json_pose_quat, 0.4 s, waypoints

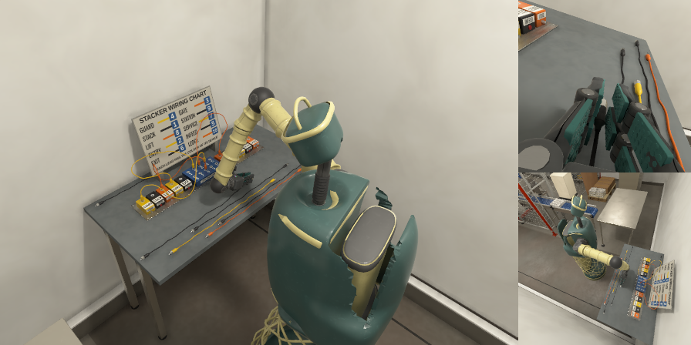R 634 -452 906, -14 -92 -37, -99 15 0, 14. Base. Camera -263 829 2212, 42 -65 -63, -83 -55 1
{"arm": {"position": [0.634, -0.452, 0.906], "rotation": [0.428, 0.539, -0.627, 0.366], "gripper": 0.014}, "base": [0.000, 0.000, 0.000]}

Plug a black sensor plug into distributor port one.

{"arm": {"position": [0.693, -0.406, 0.976], "rotation": [0.351, 0.425, -0.777, 0.303], "gripper": 0.000}}
